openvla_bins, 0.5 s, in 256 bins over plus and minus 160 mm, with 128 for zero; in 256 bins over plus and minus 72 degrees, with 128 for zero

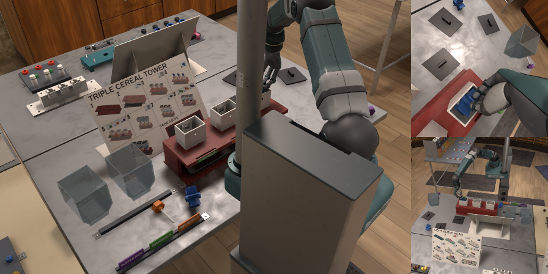R 203 -193 1430, -43 88 21, 64 13 75, 7, tips 15 35 124, 21 57 126, 4 57 125. Base. Camera 1811, -4 -75 -66

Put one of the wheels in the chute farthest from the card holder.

130 122 125 128 129 129 35 128 129 129 128 127 128 128 128 128 128 128 128
